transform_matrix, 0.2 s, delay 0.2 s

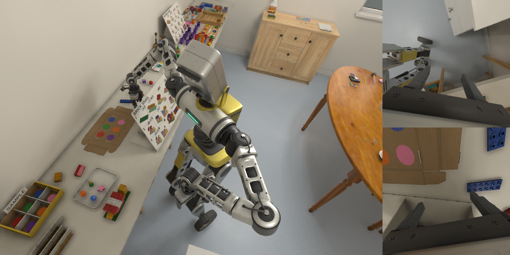R 121 -529 859, -7 20 -98, -63 -77 -11, 110. L 279 211 947, 0 0 -100, 100 7 0, 74. Base. Camera 588 495 1892, -47 -49 -74, -79 61 10
right matrix: 0.771 -0.634 -0.067 0.121 -0.612 -0.765 0.199 -0.529 -0.177 -0.113 -0.978 0.859; gripper: 0.110
left matrix: -0.068 0.998 -0.004 0.279 0.998 0.068 0.000 0.211 0.000 -0.004 -1.000 0.947; gripper: 0.074
base: 0.000 0.000 0.000

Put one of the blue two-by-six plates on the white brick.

right matrix: 0.724 -0.689 -0.027 0.049 -0.689 -0.725 0.024 -0.592 -0.036 0.002 -0.999 0.838
left matrix: -0.068 0.998 -0.005 0.279 0.998 0.068 0.001 0.210 0.001 -0.005 -1.000 0.947
